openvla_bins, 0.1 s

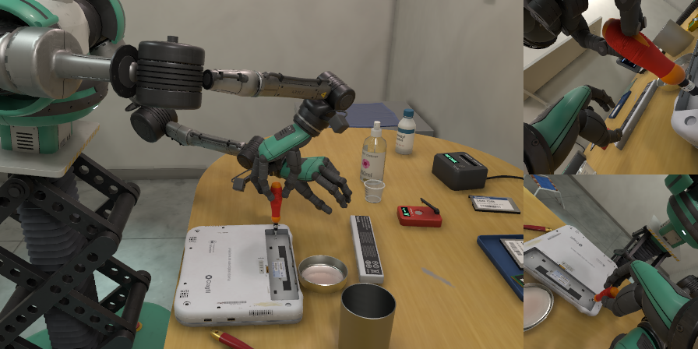R 29 34 955, -2 90 44, -99 5 -14, 15, tips 16 31 124, 23 59 125, 5 63 125, -10 43 56, -22 42 51. L 155 63 1031, 69 72 7, -47 36 81, 44, tips 15 -17 124, 23 -76 125, 6 -76 125, -10 -40 66, -22 -39 59. Camera 574, 0 -90 -43

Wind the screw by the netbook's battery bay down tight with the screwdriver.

128 129 127 128 128 128 1 128 128 128 128 128 128 128 128 128 128 128 128 128 128 128 128 128 128 128 128 128 117 128 128 128 128 128 128 128 128 128 128 128 128 128 128 128
